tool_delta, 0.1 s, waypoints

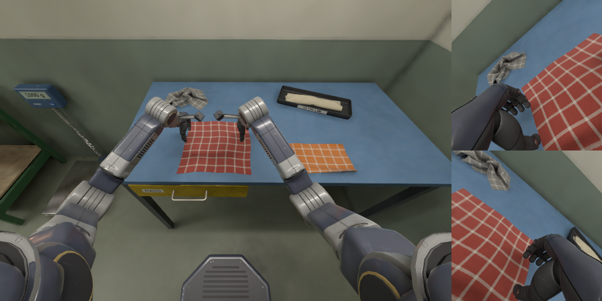R 66 525 499, 0 100 0, 2 0 100, 50, tips 15 15 125, 21 79 126, 4 80 126, -13 80 122, -28 82 110. L -166 526 499, 0 100 0, -2 0 -100, 50, tips 15 -14 124, 21 -79 125, 4 -79 126, -13 -80 122, -28 -82 109. Base. Head 0 52. Camera 1462, 0 79 61, 100 0 0

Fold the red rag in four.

R502500500499500500499t500500500i500500500m500499500r500500500l500500500 L498500500501500500499t500500500i500500500m500501500r500500500l500500500 B500501500 E498501
